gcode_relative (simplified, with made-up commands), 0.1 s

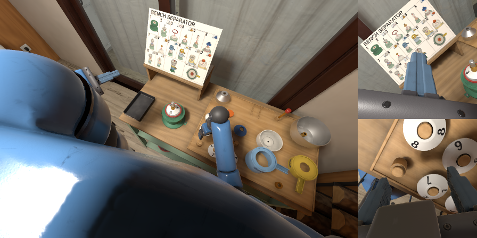R 398 5 122, 0 1 -100, 70 -71 0, 86. L 323 410 453, 92 -33 -21, -39 -63 -67, 0. Base. Camera 86 28 852, 40 20 -90, 45 -89 0

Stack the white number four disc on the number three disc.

T1 G91 G1 X-4.7 Y-21.9 Z-4.6
T2 G91 G1 X0.0 Y0.0 Z0.0 A0.0 B0.0 C0.0 S0.2
